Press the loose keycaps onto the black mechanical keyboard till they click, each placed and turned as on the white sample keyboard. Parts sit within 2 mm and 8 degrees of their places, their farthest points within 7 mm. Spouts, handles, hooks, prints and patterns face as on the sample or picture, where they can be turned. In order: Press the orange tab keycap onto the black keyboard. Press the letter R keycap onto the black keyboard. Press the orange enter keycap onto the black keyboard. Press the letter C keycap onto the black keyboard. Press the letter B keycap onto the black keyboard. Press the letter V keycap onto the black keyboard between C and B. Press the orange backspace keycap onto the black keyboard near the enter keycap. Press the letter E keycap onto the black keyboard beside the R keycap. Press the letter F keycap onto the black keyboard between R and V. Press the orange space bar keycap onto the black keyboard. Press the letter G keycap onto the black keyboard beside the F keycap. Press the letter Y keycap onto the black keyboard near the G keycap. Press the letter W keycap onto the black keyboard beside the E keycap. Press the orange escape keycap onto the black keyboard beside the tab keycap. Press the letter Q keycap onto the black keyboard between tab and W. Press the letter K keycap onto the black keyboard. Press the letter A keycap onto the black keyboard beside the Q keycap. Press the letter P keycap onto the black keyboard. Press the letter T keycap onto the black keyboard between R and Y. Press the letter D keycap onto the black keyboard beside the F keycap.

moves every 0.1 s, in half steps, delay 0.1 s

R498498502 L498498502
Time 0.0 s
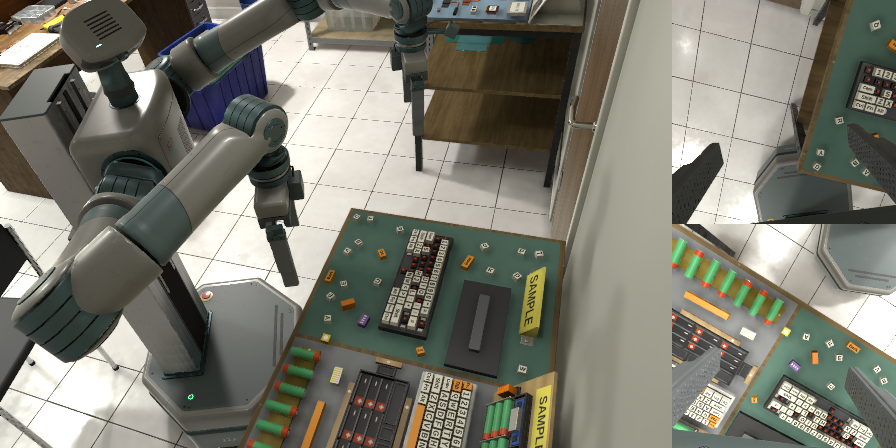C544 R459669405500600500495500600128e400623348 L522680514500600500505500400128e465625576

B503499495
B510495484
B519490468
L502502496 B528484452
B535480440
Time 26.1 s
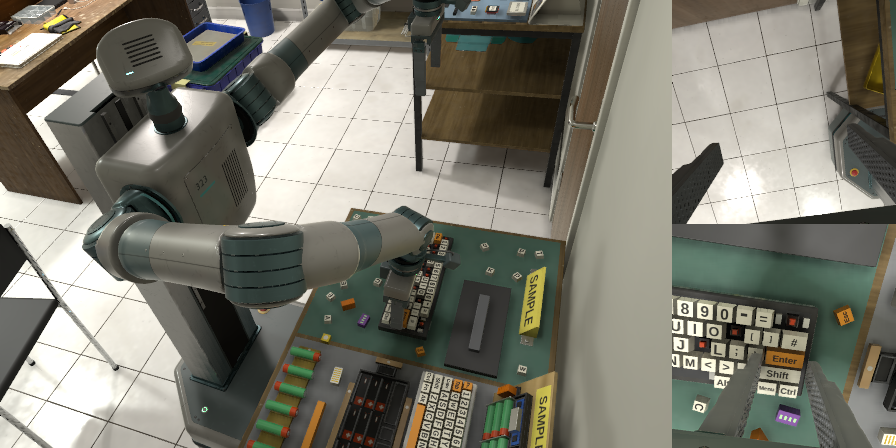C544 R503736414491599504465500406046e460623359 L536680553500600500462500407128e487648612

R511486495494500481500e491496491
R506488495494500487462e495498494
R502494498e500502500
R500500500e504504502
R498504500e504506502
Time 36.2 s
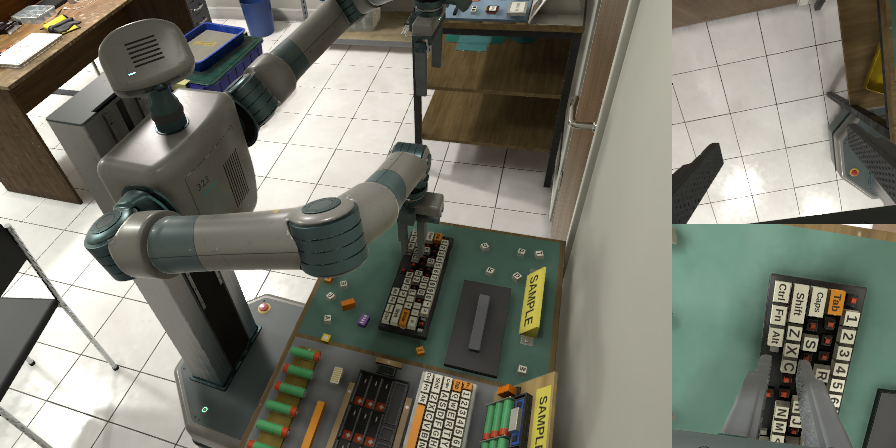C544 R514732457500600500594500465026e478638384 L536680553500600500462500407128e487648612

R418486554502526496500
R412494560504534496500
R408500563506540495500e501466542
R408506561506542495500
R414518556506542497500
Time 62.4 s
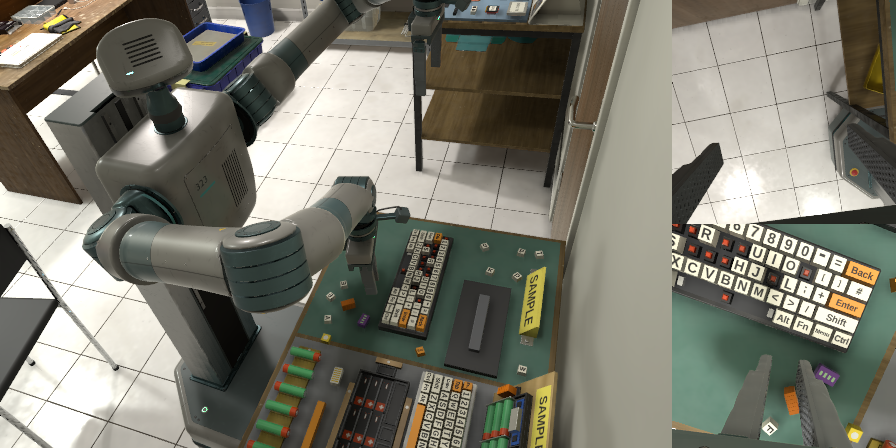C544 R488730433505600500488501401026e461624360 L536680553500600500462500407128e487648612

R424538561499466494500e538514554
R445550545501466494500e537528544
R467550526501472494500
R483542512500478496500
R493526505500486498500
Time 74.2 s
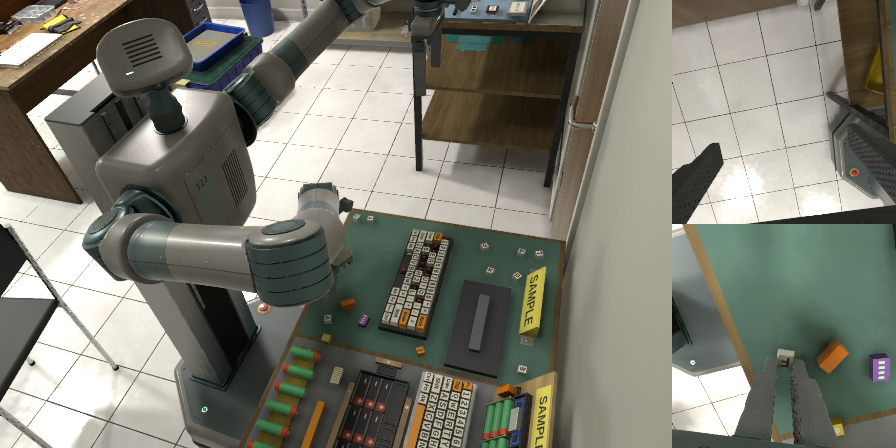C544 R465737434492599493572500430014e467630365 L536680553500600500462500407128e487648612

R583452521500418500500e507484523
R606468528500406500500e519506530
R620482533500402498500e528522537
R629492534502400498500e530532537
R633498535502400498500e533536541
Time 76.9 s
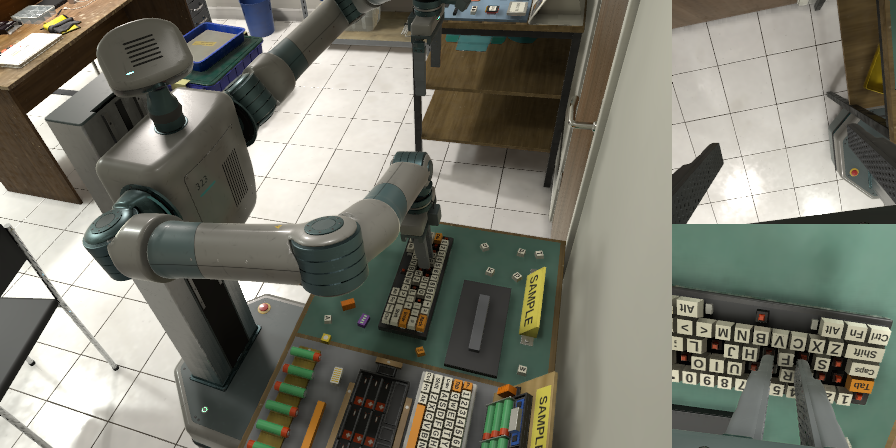C544 R522736450510599496534500594022e478644380 L536680553500600500462500407128e487648612

R483488506508500519500
R484488504508500519500
R488488501503500512486
R494494501
R496500498
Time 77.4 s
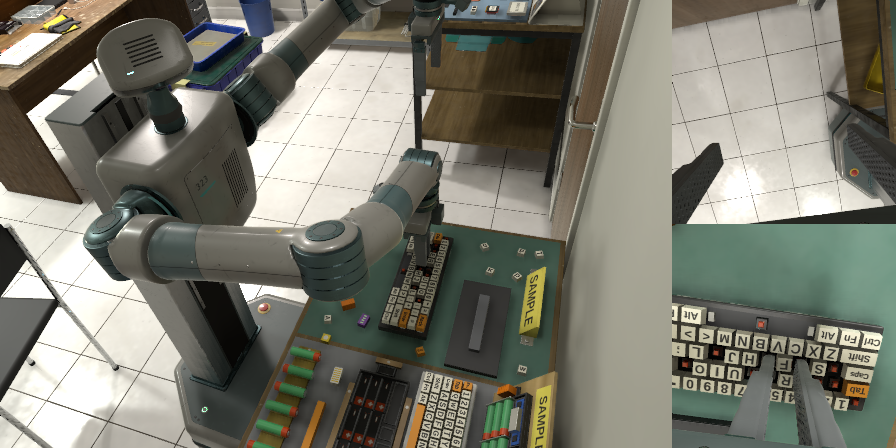C544 R520734451500600500534500594007e478646379 L536680553500600500462500407128e487648612

R496504498
R498506498
R498512498
R498518500
R498526500
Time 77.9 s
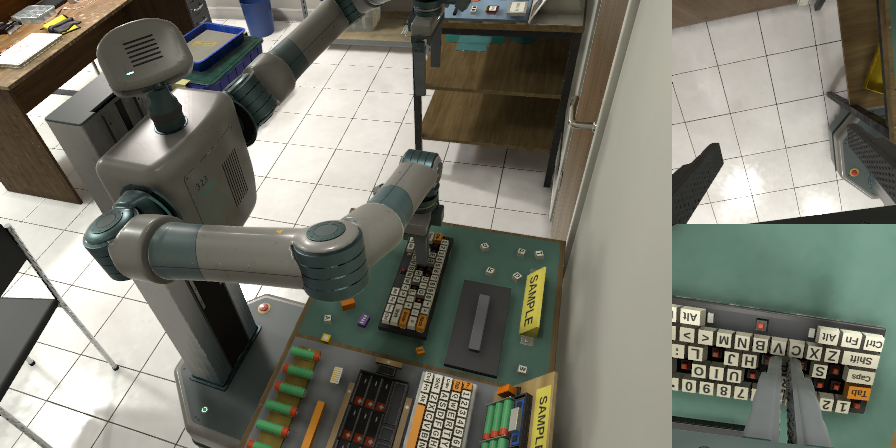C544 R519736451500600500534500594007e478647379 L536680553500600500462500407128e487648612

R498532500
R498534500
hold
hold
hold
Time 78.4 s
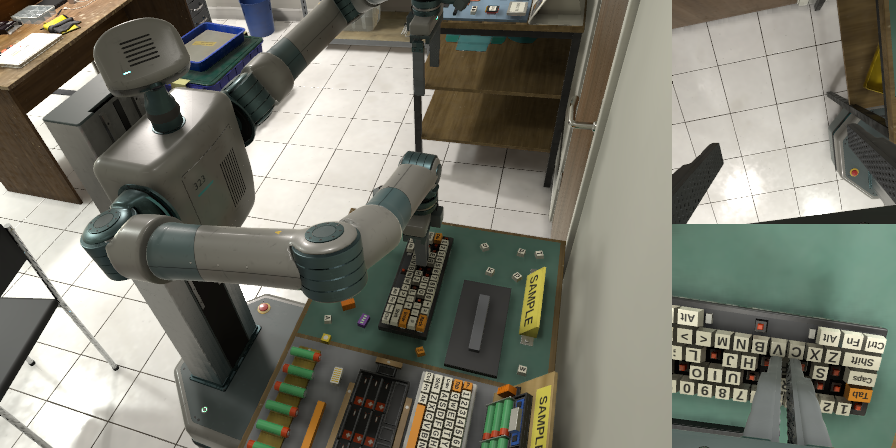C544 R519736451501600500534500594007e479648380 L535680553500600500462500407128e487648612

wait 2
R498508498
R496486496
R488470485
R476458468500502500519
R457458442502510498500
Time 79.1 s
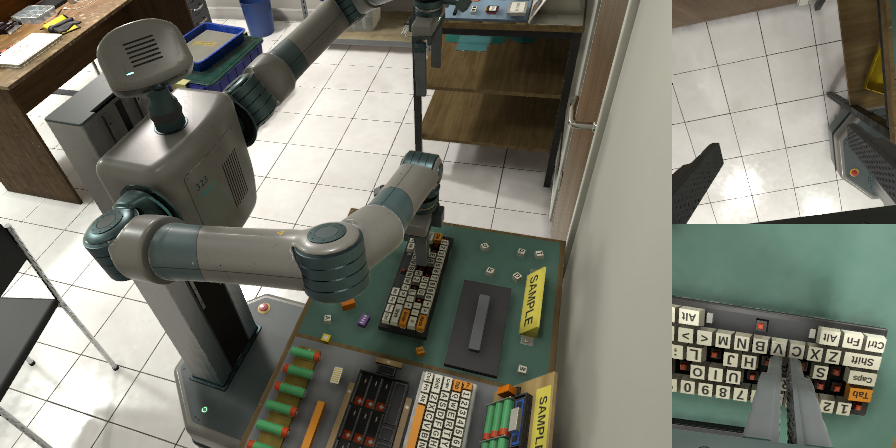C544 R519735451500600500534500594007e478647379 L536680553500600500462500407128e487649612

R441470420502520500500e457468420
R433484403500532500500
R428494397500540502500
R428498395500544502500
R426498394500546500500
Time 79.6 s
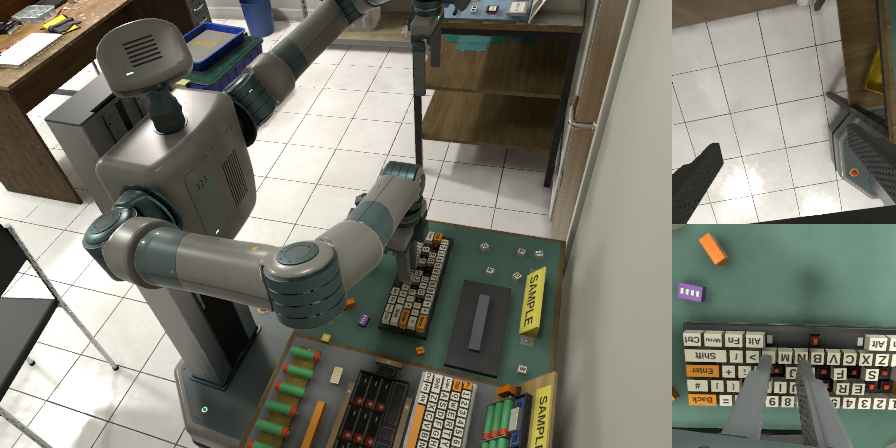C544 R509730435501600500548500588026e469640362 L536680553500600500462500407128e487648612

R425498392500548500500e423488406
R423500392500548500500e417488409
R424500394500548502500
R424500394500548502500
R426498394500548502500
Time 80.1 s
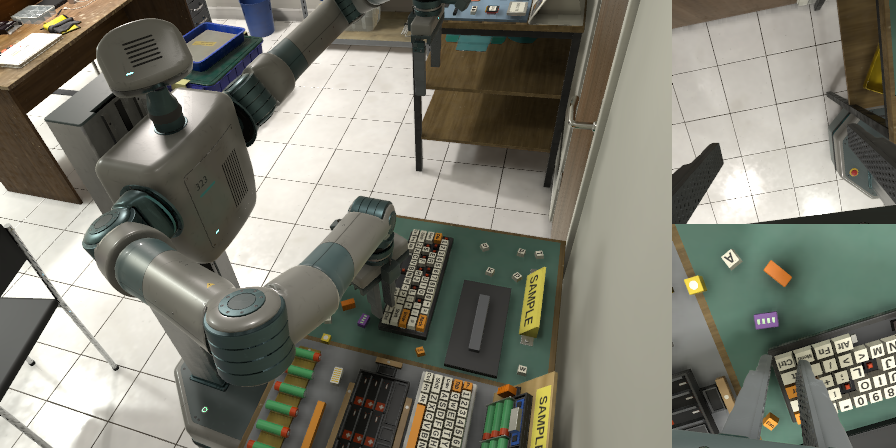C544 R495730415501600501572499569026e452638342 L536680553500600500462500407128e487648612

R425498392498548502500e399502423
R426500394498548502500e391502424
R426500394500548500500e386504432
R426500394500548500500
R426500394500548500500
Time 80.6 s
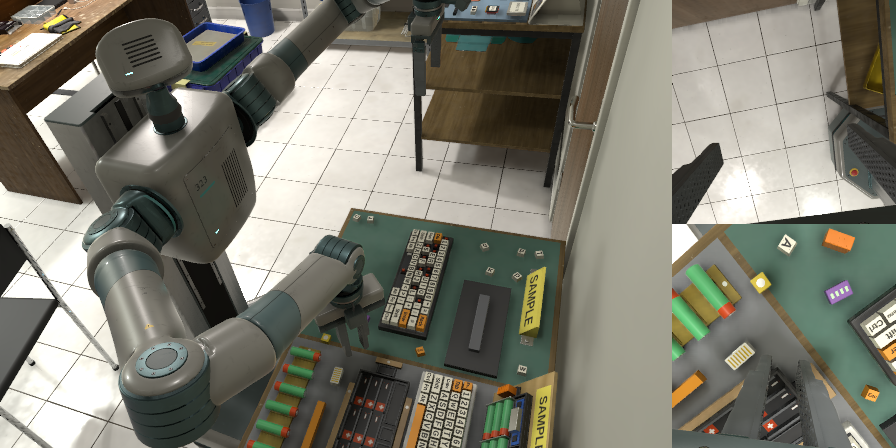C544 R479730391500600500593499537026e429639325 L536680553500600500462500407128e487648612

R424500394500548502500
R426504394498548502500
R428514399498548502500e377530462
R435526409498548502500e390530470
R450540429500548500500
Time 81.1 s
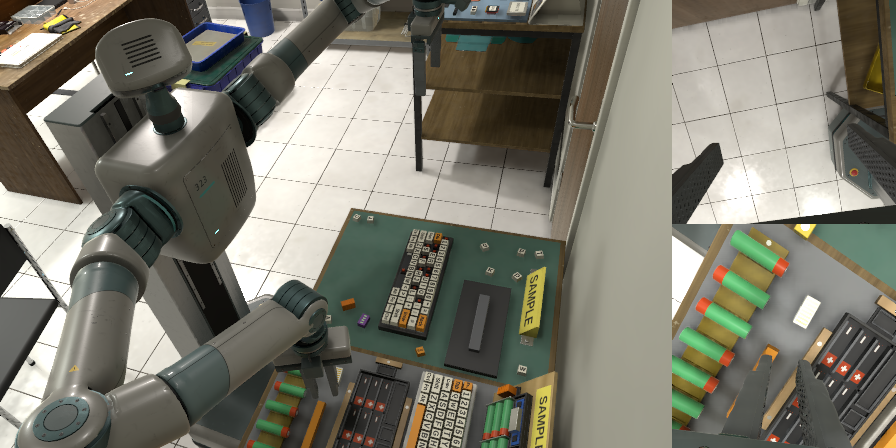C544 R463731369500600501600500503026e402644313 L536680553500600500462500407128e487648612

R464550452500546500500
R481548472498540500500
R490538487498532500500
R496522496
hold
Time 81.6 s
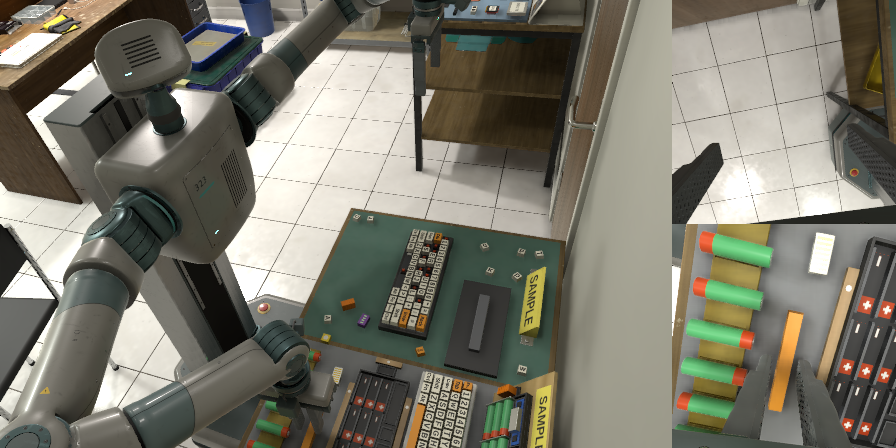C544 R457739359500600501597500474026e390650310 L536680553500600500462500407128e487648612

R498502500500502500500
hold
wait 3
R498500502
hold
hold
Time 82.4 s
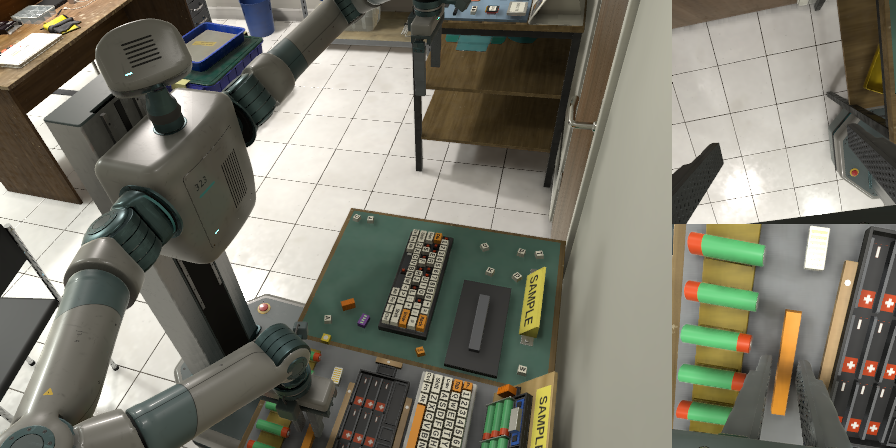C544 R456741358500600500595500468026e390651310 L536680553500600500462500407128e487648612

hold
R500506502
R500510502500502500500
R500512502
hold
hold
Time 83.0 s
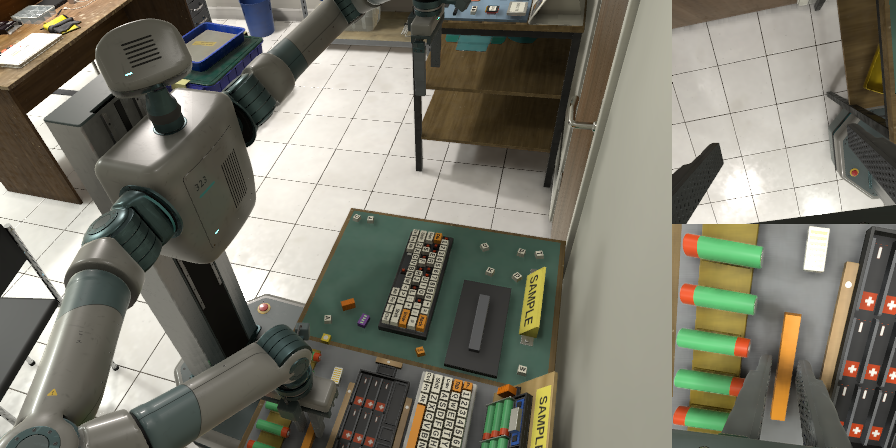C544 R457743359500600500595500468026e391651310 L536680553500600500462500407128e487648612

hold
R498500500500500500486
hold
hold
hold
R498496498
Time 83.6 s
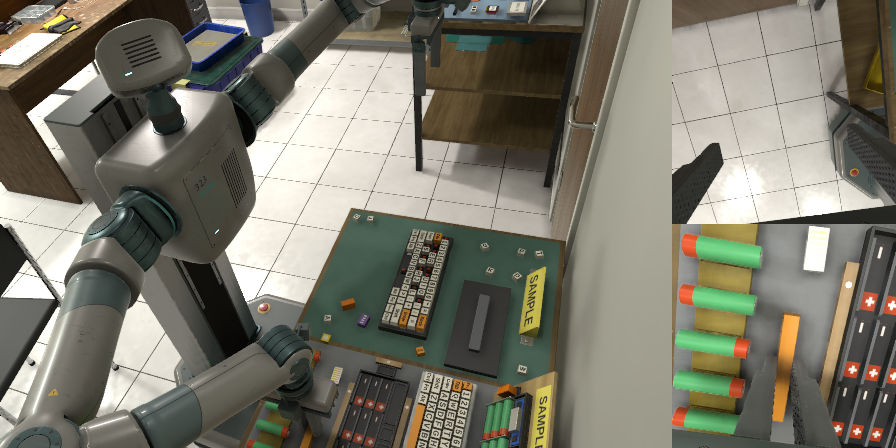C544 R457743359500600500595500468015e391651310 L536680553500600500462500407128e487648612

R500482500
R500462504
R510442521e517470506
R521432542e540456512
R540440570e581452521
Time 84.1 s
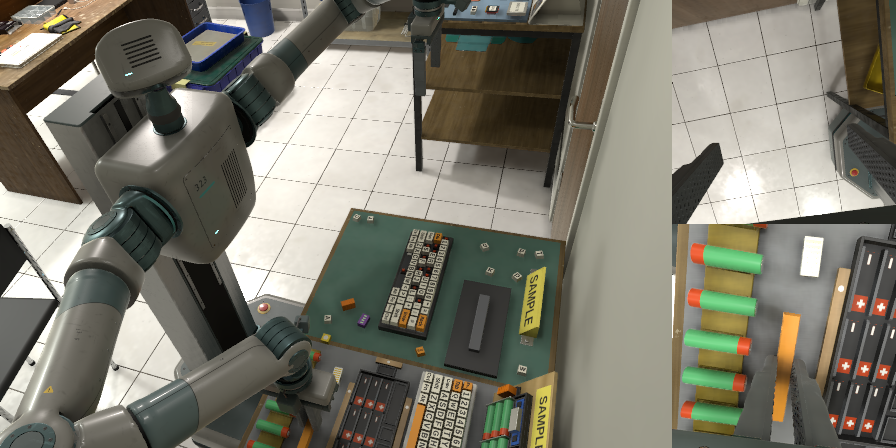C544 R458737360500600500595500468015e391650310 L536680553500600500462500407128e487648612

R553458593e612452532
R563476610e633458541
R565490615e641464553
R566496617
R566498617502502498500
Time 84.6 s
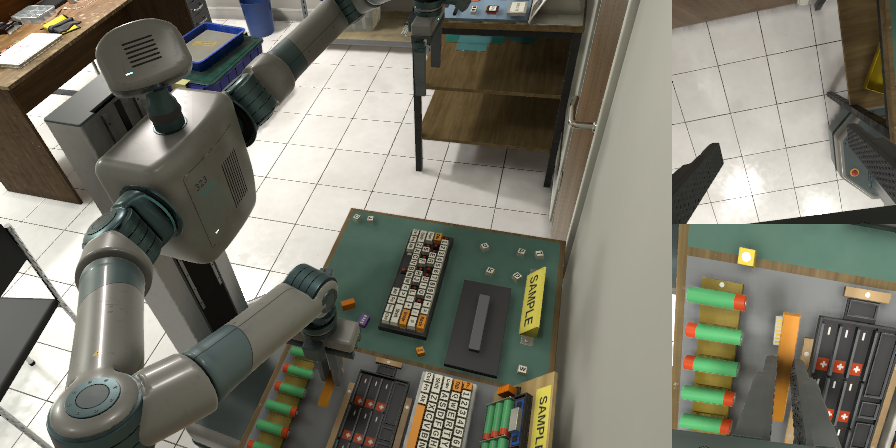C544 R468730378499600500595501468015e413640317 L536680553500600500462500407128e487648612

R566498619
R566498617e626488580
R566498617e621488589
R566498617e613490594
R564498618e606498597
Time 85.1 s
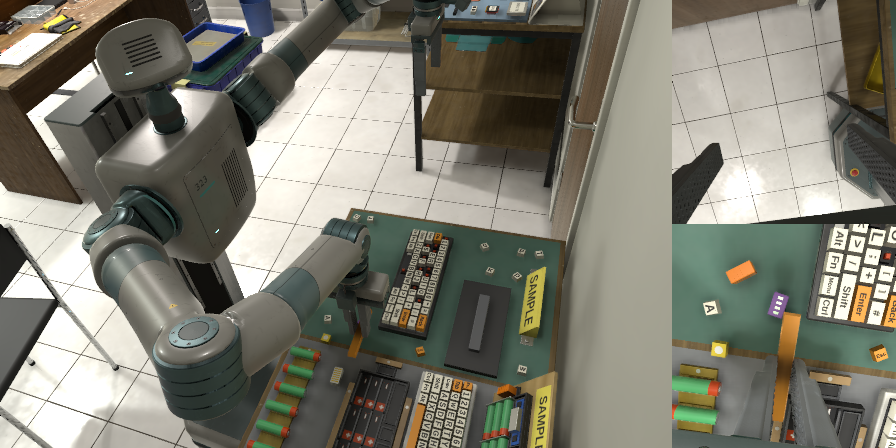C544 R484730405500600500594500467015e441636333 L536680553500600500462500407128e487648612

R565498615e598500600
R565498615
R565498615
R563500614
R561502610502502498500
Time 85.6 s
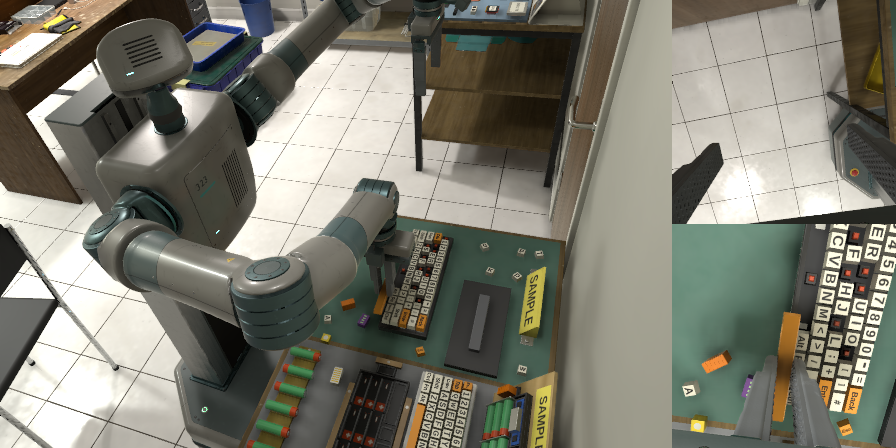C544 R498730429499600500594500467015e462636354 L536680553500600500462500407128e487648612

R553508595
R543512578e547516581
R528518551
R516522530
hold
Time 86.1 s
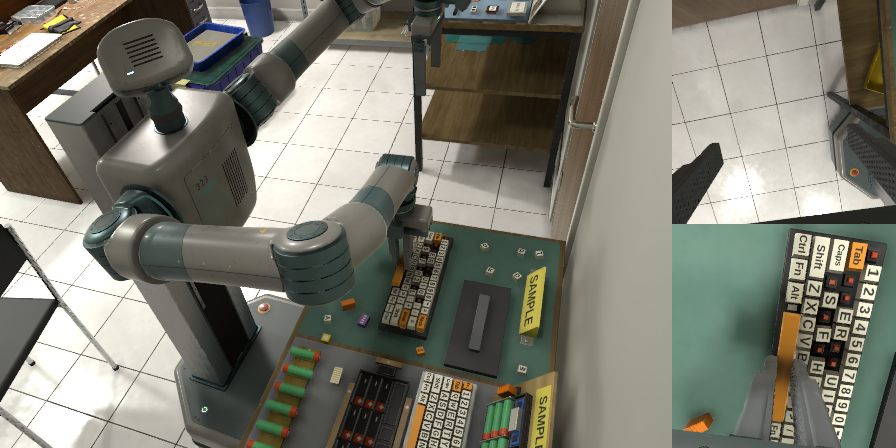C544 R508732447500600500594500466015e473639372 L536680553500600500462500407128e487648612

hold
R498502500500500500500
hold
hold
R498498498
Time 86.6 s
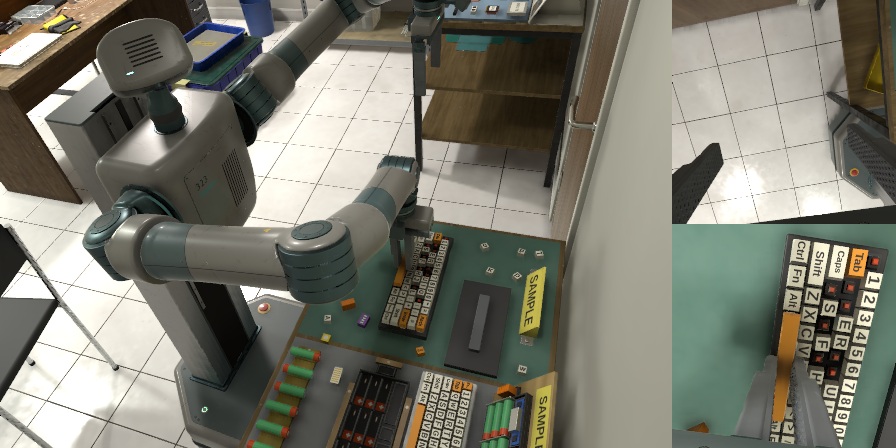C544 R508734448500600500594500466015e474640374 L536680553500600500462500407128e487648612

hold
hold
R498496496
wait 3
R498506500
R498512500
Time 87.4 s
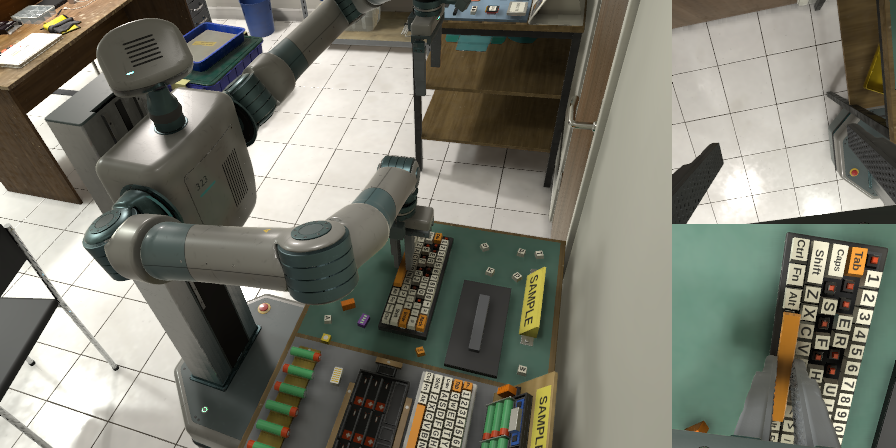C544 R508734447500600500594500466015e474640373 L536680553500600500462500407128e487648612

hold
R498506500500500500510
R498500500500500500507
hold
R496492498
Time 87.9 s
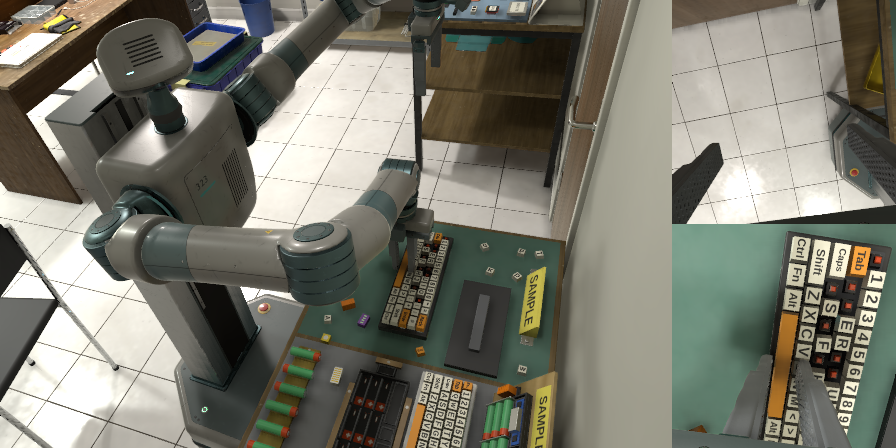C544 R509736447500600500594500466022e475641374 L536680553500600500462500407128e487648612

R496486496
R496484496
R498486496500500500486
R498494498
R498500498
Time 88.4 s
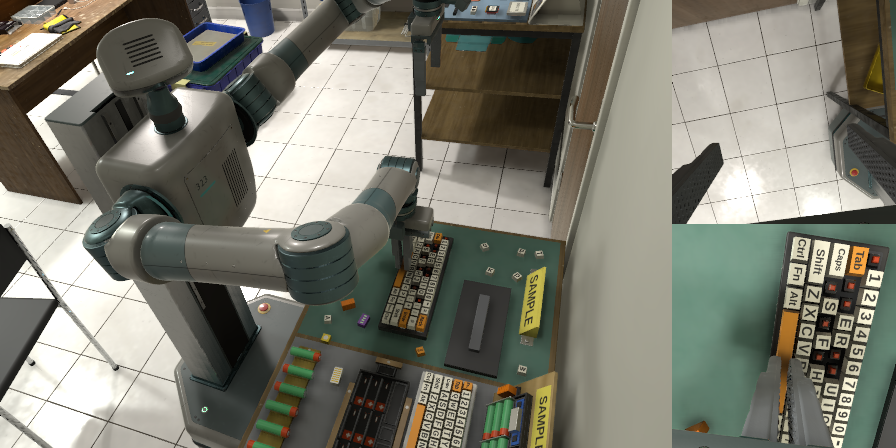C544 R508734447500600500594500466008e474640373 L536680553500600500462500407128e487648612

R498504500
R498506500
R498510500
R498518498
R498526498
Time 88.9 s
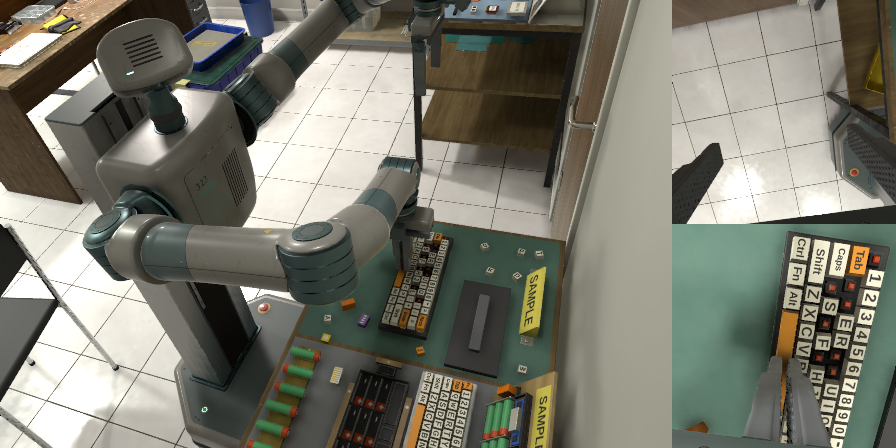C544 R508735447500600500594500466006e475641374 L536680553500600500462500407128e487648612

R498532498
R498532498
R498532498500500500500
hold
hold
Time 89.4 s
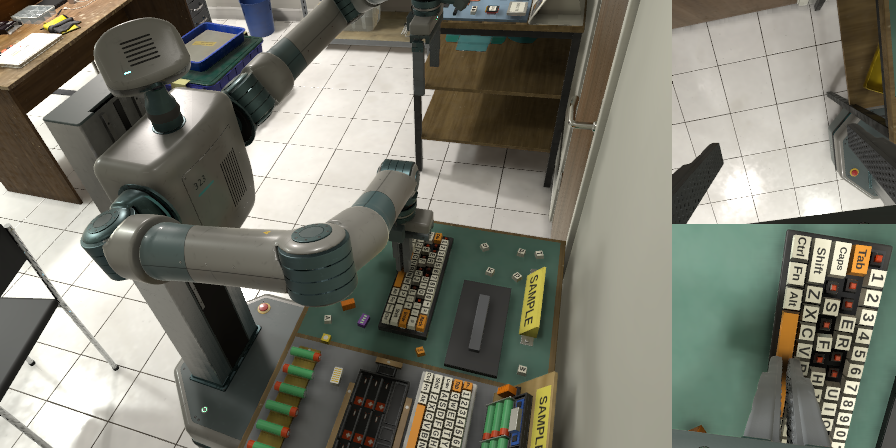C544 R508736447500600500594500466006e475642374 L535680553500600500462500407128e487648612

hold
hold
R496508498
R496486500
R488470515
R478456535500498498520
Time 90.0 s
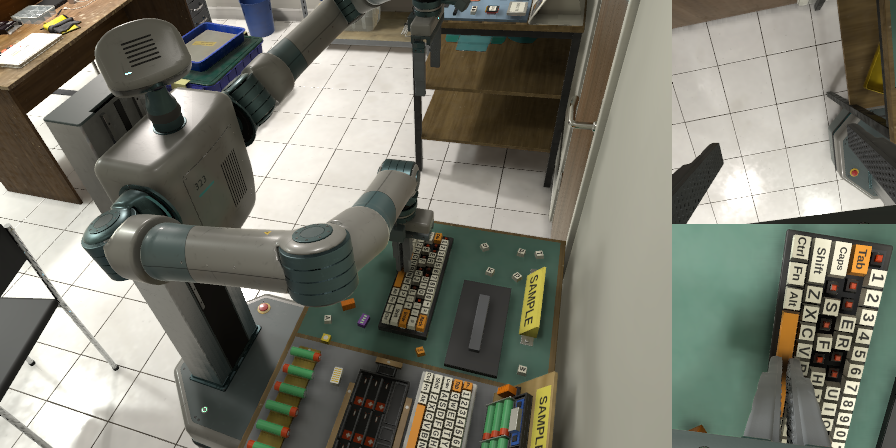C544 R508736447500600500594500466006e475642374 L536680553500600500462500407128e487648612

R461458567500484498500e512466549
R450472592498466496500
R441486615496444496500
R434494630496430496500
R431498639496420496500
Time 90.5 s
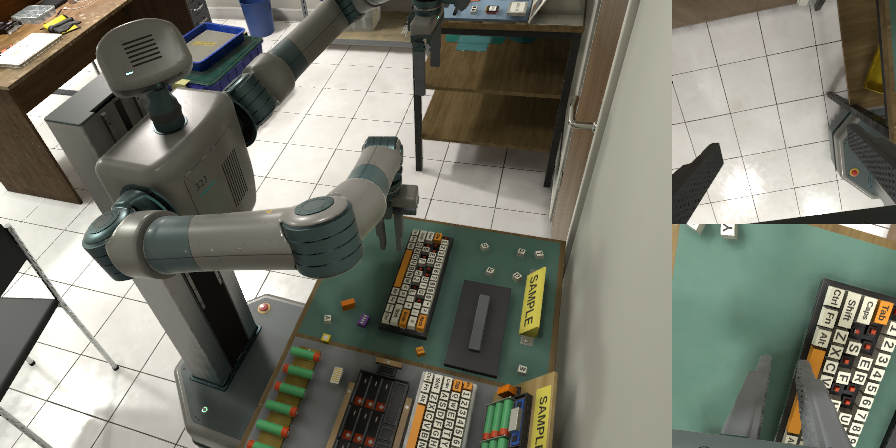C544 R501730461501600499598498481026e477636384 L535680553500600500462500407128e487648612

R429500637494418497500
R434508628494416497500
R440520613492416497500
R454538588492416499500
R467548560492420499500
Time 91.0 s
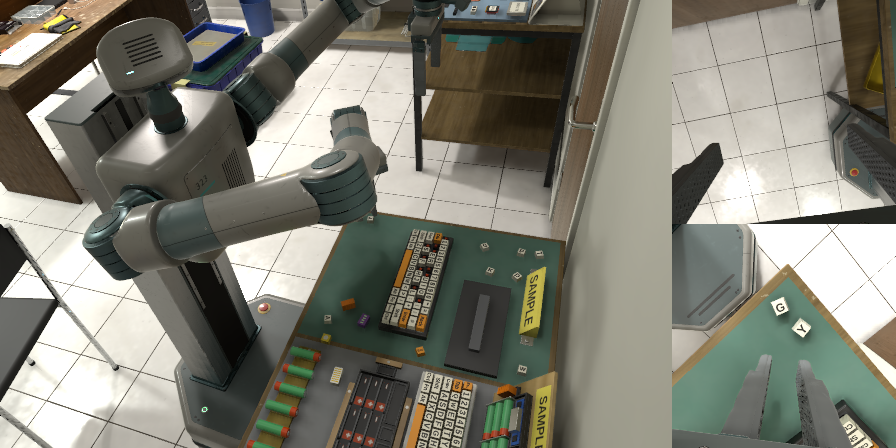C544 R488731489505600496592497539026e483637411 L536680553500600500462500407128e487648612

R482548532494432501500
R492540515496446500500
R496524504498466500500e502514516
R498512500
hold
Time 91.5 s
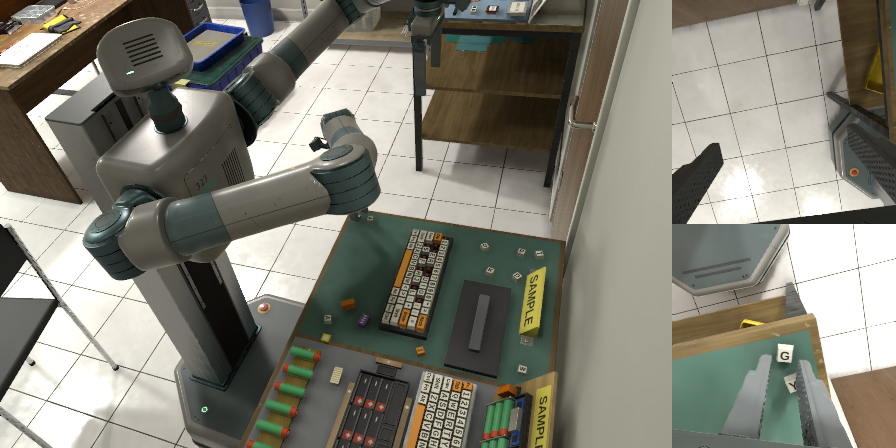C544 R484740497508600494565500576026e484644421 L536680553500600500462500407128e487648612

hold
hold
R498504498
R498510500
R496512500
R498508500500502498486
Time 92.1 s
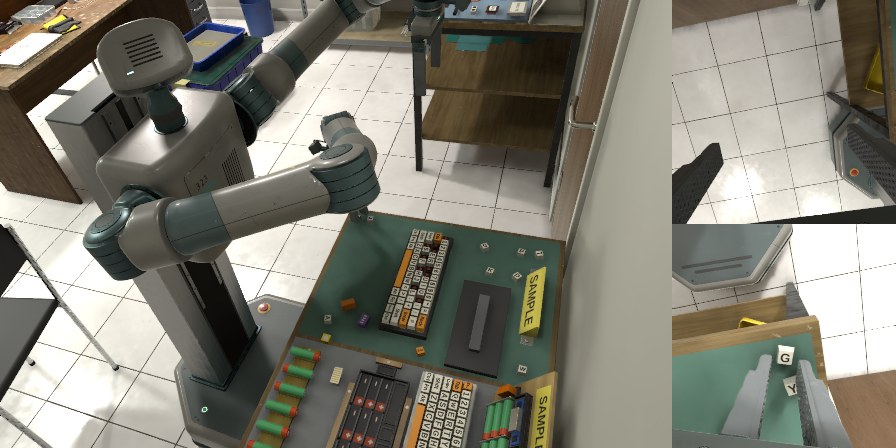C544 R484741497508600494563500578026e484644421 L536680553500600500462500407128e487648612

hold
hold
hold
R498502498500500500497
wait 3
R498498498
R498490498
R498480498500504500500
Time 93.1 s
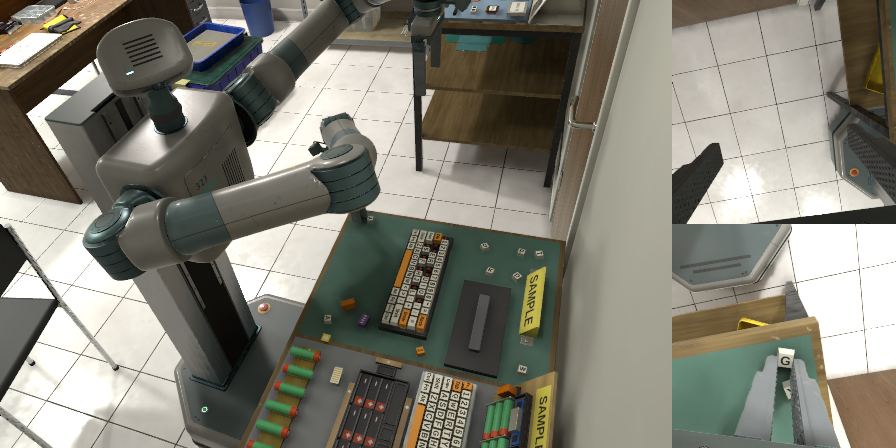C544 R484742497508599494563499577014e484644422 L536680553500600500462500407128e487648612

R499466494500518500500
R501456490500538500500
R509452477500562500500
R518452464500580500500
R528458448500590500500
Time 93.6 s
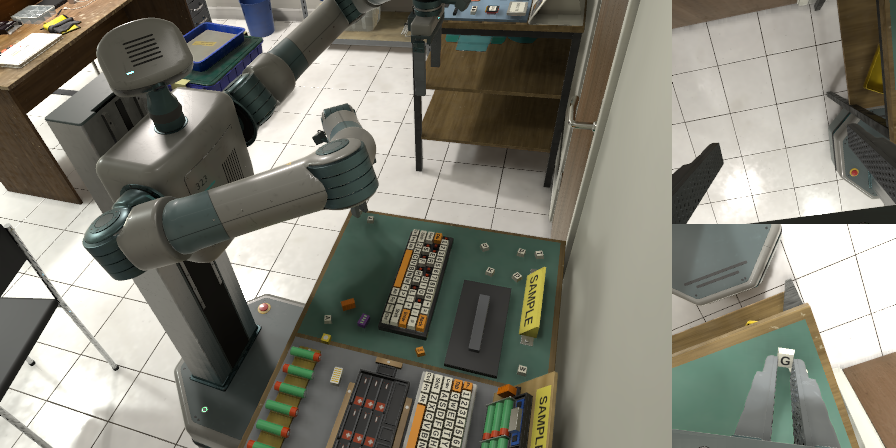C544 R485735495507599492580499560015e483640420 L536680553500600500462500407128e487648612

R537466433500594500500 L498498498
R544480423500596500500
R549488416500596500500e493486434
R553494414500596500500e493490434
R553496414500596500500e491490435
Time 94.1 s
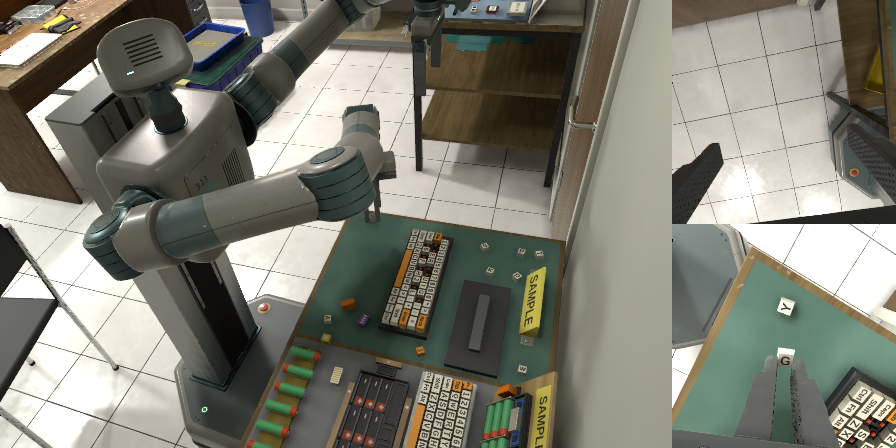C544 R494730480500599490600500496014e482635409 L536680553500600500462500407128e487648612

R553498414500596500500
R551500414500596500500
R551498416500596500500
R549500420500596500500
R546500426500594500500
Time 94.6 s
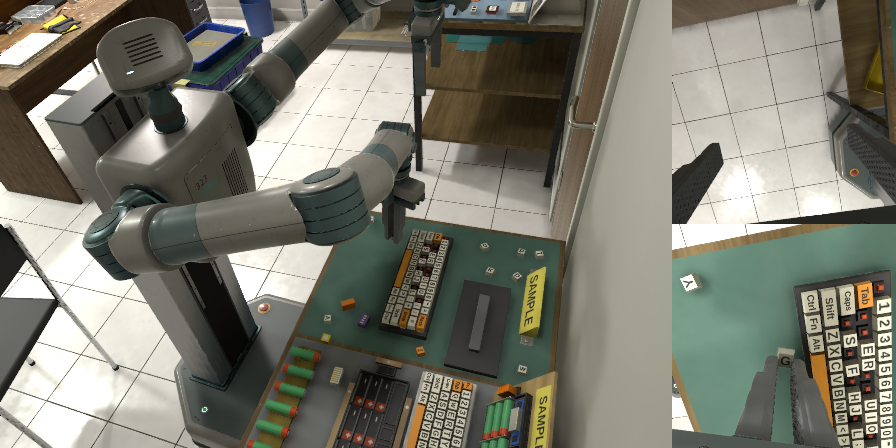C544 R505730463493599493574500433014e480634395 L536680553500600500462500407128e487648612

R541502435498594500500
R534504444498594500500e488494469
R529506452498596498500
R524510461500596498500
R519512470500594498500
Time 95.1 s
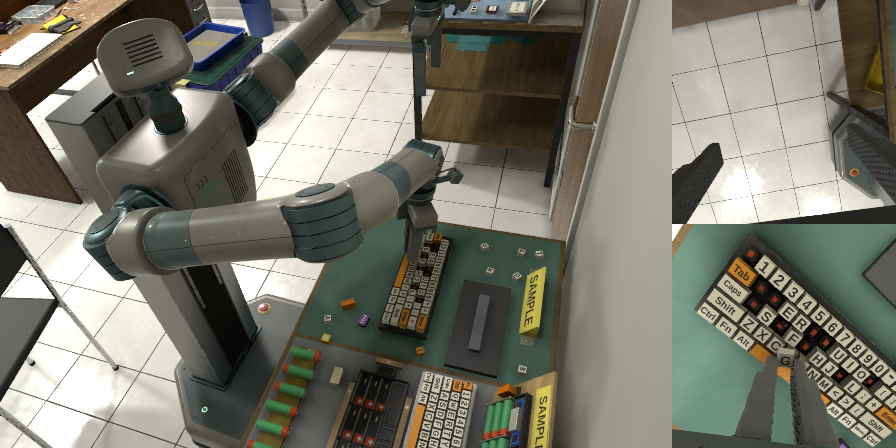C544 R514731451489599498514500401014e477633386 L536680553500600500462500407128e487648612

R512514481500580500500
R505514491500562500500
R500510498500538500500
R498504500
hold
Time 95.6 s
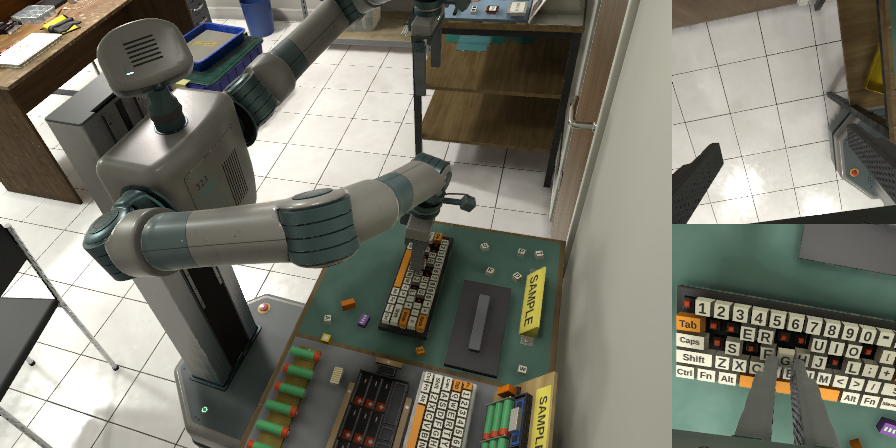C544 R516734448490599503467500406014e476632383 L536680553500600500462500407128e487648612

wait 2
R496506498
R494512501
R494512501
R494506501500500500508
R496500498
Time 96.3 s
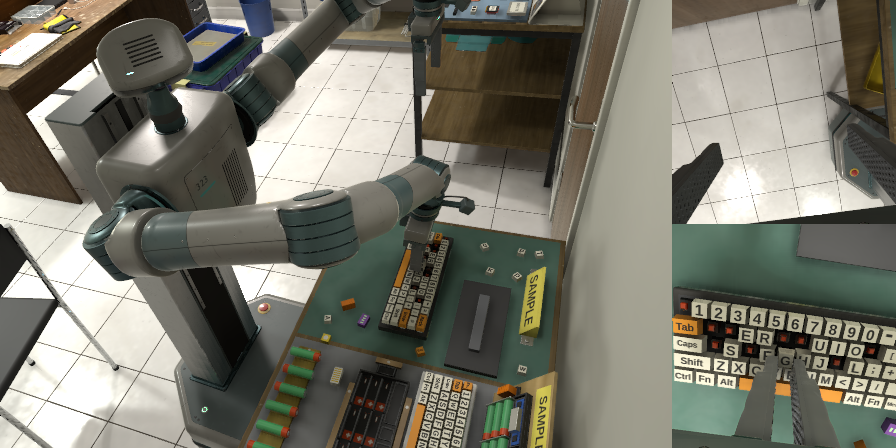C544 R516735448490599504466500406014e476633383 L536680553500600500462500407128e487648612

hold
hold
R500496498500500498500
R507492495497500488500
R515488492494500479500
R513486494494500481500
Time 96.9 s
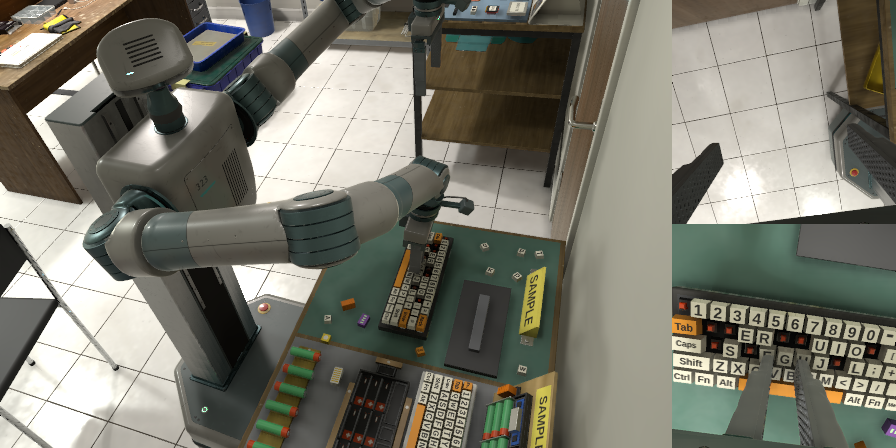C544 R516735448491600503466500406022e476632383 L536680553500600500462500407128e487648612

R508488497497500488486
R502494498
R500502498
R498506498
R498506500
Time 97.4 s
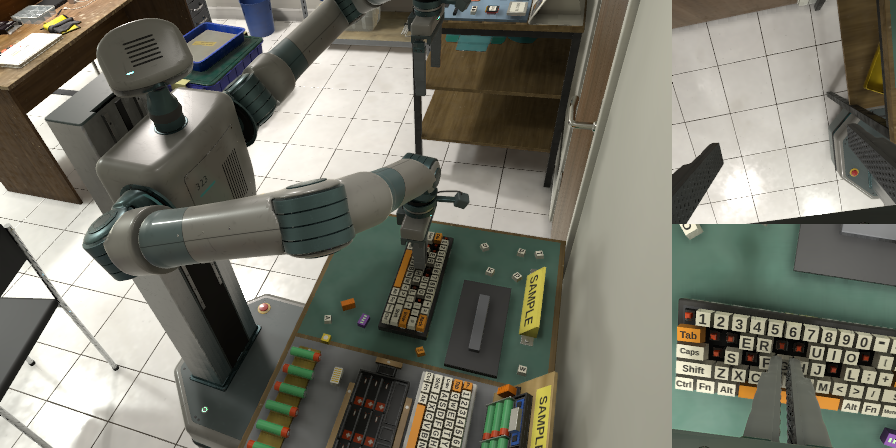C544 R518734447500600500466500406007e474628383 L536680553500600500462500407128e487648612

R496510500
R496516498
R496526498
R498532498
R498532498
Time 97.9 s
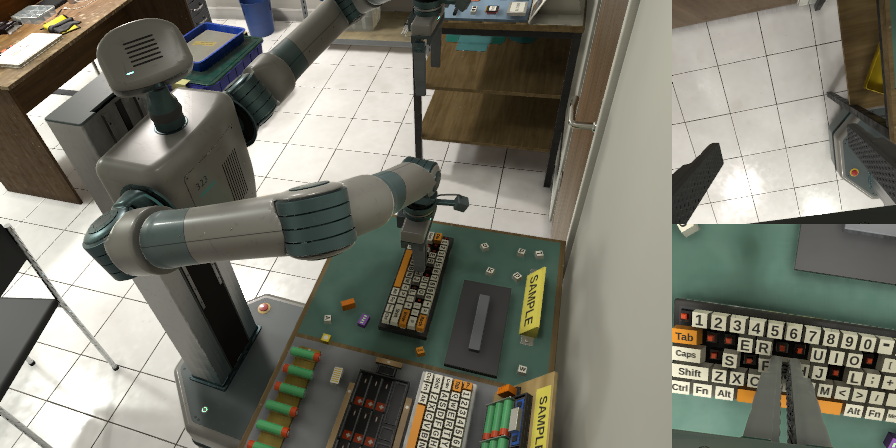C544 R518736447500600501466501406007e475630384 L536680553500600500462500407128e487648612

hold
hold
hold
hold
hold
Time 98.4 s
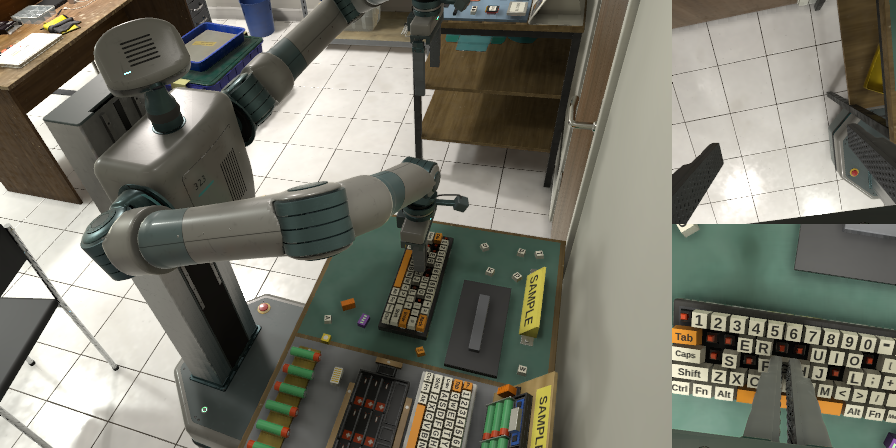C544 R518736447500600500466500406007e475630384 L535680553500600500462500407128e487648612

R498508498
R496486500
R488468515
R474456539500500498515e495462529
R454456570500498500500
R438470596500496502500
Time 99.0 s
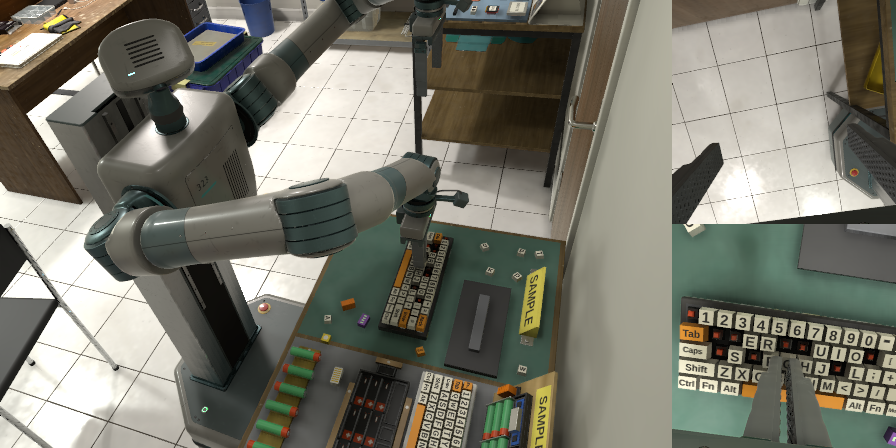C544 R517733449500600500466500406018e475627385 L536680553500600500462500407128e487648612

R432486612500492504500
R429496621501490506500
R425498623503488506500
R423500621503488508500
R425506619503488508500
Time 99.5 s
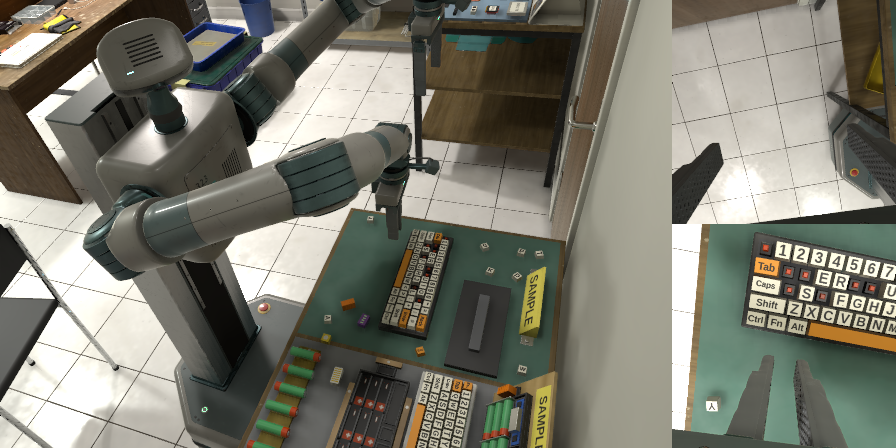C544 R505730469498600500470499405022e477623401 L536680553500600500462500407128e487648612

R428518613503488508500
R442536593503488508500
R456548569503490506500
R472550541503492506500
R484542520502492504500
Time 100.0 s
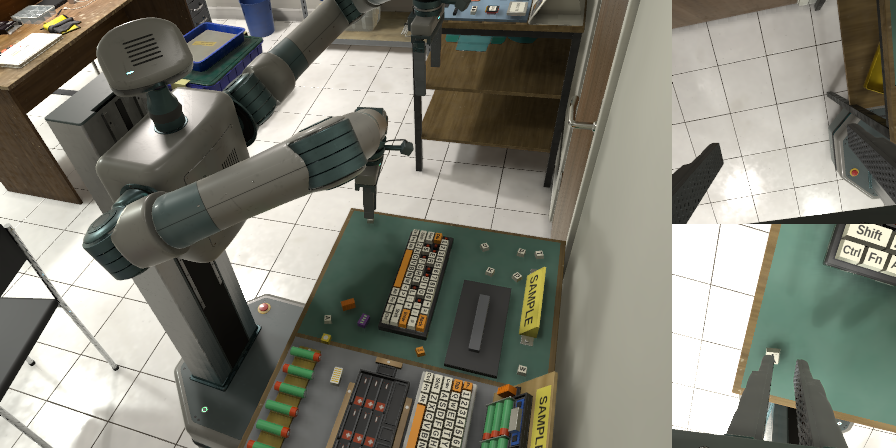C544 R491734493492600501479499402022e480628419 L536680553500600500462500407128e487648612

R493526507
R496512500
hold
R498500498
hold
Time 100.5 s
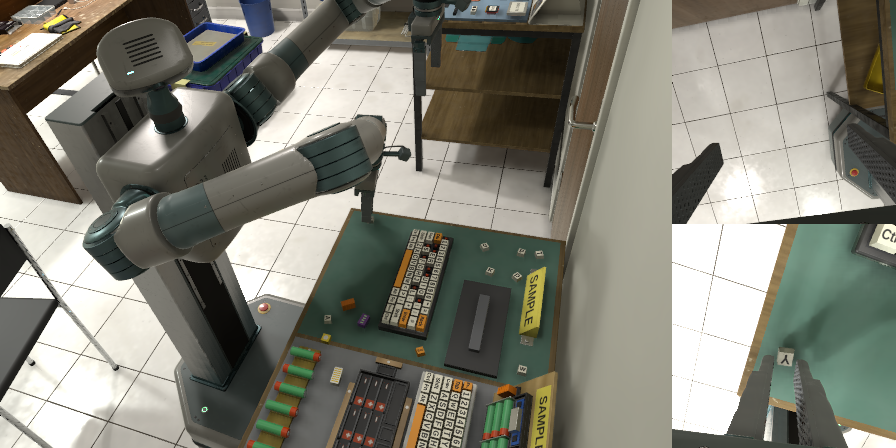C544 R489740496490599502482500402022e481632421 L536680553500600500462500407128e487648612

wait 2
R498504498
R498510498e507524495
R498512498e509530491
R498508500502500500490e509530491
Re507524491
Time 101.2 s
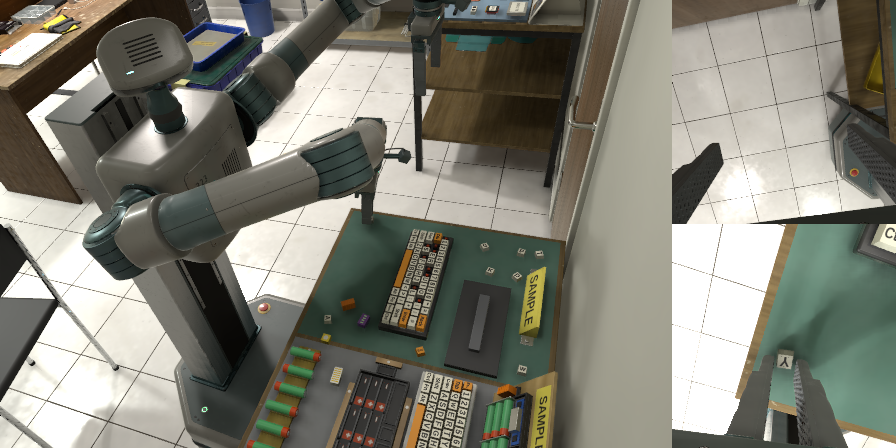C544 R489742496490599502483500402022e482635420 L536680553500600500462500407128e487648612

hold
R496500498500500500500
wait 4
R498498498
R498490498
R498478498500498500500
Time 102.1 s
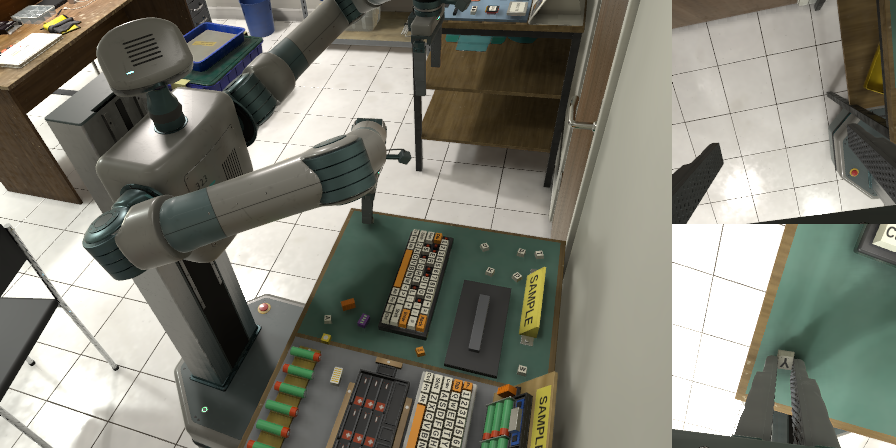C544 R489742496490599502482500402014e483637419 L536680553500600500462500407128e487648612

R500464496500480500500
R503454490500460500500
R511450475500434500500
R522450459500416500500
R533460440500404500500
